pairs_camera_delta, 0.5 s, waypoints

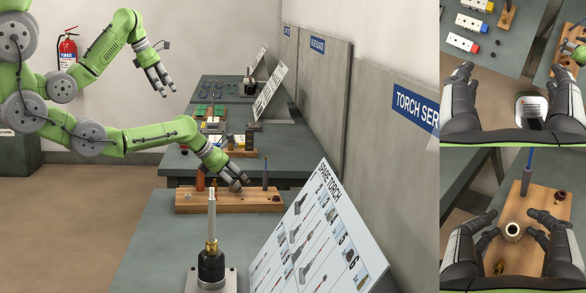R 58 108 1599, 65 62 44, 38 25 -89, 48, tips 18 -32 146, 18 32 147, -18 32 146, -18 -32 146. L -192 -201 1757, 43 82 37, 30 25 -92, 126, tips 18 74 147, 18 -74 147, -18 -74 147, -18 74 147. Base. Camera 1363, 1 -97 -26

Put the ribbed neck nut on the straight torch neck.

R: position x=-1 y=+3 z=+1 thumb thumb_x=+0 thumb_y=+0 thumb_z=+0 index index_x=+0 index_y=+0 index_z=+0 middle middle_x=+0 middle_y=-10 middle_z=+1 ring ring_x=+0 ring_y=+9 ring_z=+0 | L: position x=+0 y=+0 z=+0 rotation rx=+0.0 ry=+0.0 rz=+0.0 index index_x=+0 index_y=+0 index_z=+0 ring ring_x=+0 ring_y=+0 ring_z=+0 | base forward=+0 left=+0 turn_left=+0.0
